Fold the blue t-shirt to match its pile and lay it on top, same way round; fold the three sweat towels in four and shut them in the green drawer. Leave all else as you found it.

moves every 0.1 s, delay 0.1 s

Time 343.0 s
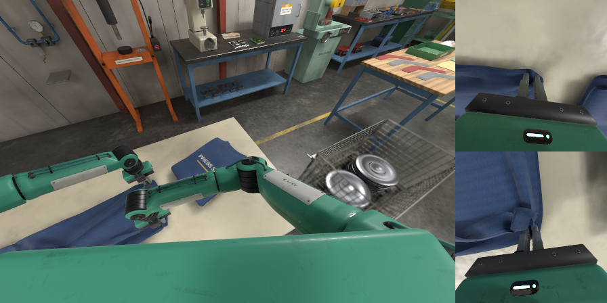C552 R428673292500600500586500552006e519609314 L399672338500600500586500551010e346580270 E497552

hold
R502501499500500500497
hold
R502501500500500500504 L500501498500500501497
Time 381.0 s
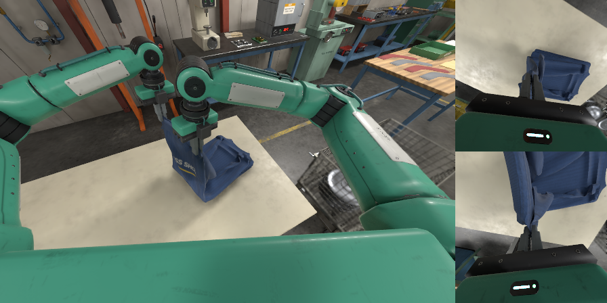C552 R473593323490599490572514568004e568562339 L434594364489599490572514568005e370551308 E497552

R482499485500497501500 L477498481500497501500 B511490485
R483499485500497500500 L478498481500497501500 B510490486
R484499486500497500500 L480499482500497500500 B509491486
R485499486500497500500 L482499482500497500500 B509492487
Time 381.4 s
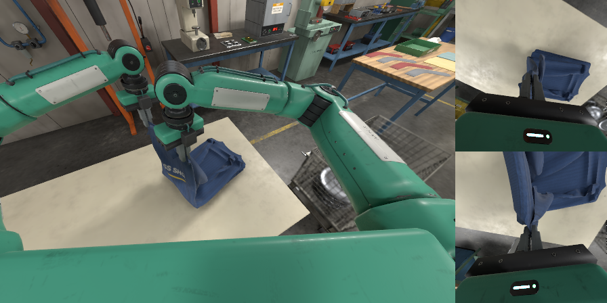C552 R465593316490599489569515571004e558562339 L423594356489599490569515571005e361552299 E497552

R486499486 L483498483500497500500 B509492488
R487499488500498501500 L484498485499498500500 B508493489
R489499489500498501500 L486499486499498501500 B507494490
R490499489500498500500 L488499487500498501500e491496487 B506494490
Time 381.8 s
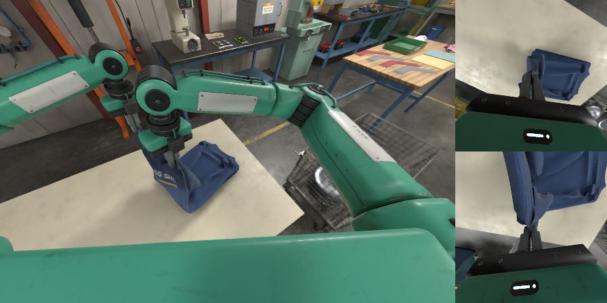C552 R458593311490599489566515574004e551562339 L416594349490599489566515573005e355553291 E497552

R491499490500498500500 L489498488e491496487 B506494491
R494498492 L491498490500499500500e493502490 B505495493
R495499493500499501500 L493499491500499500500e495501492 B504496495
R495500494500499500500 L494499493500499500500e496502494 B503497496
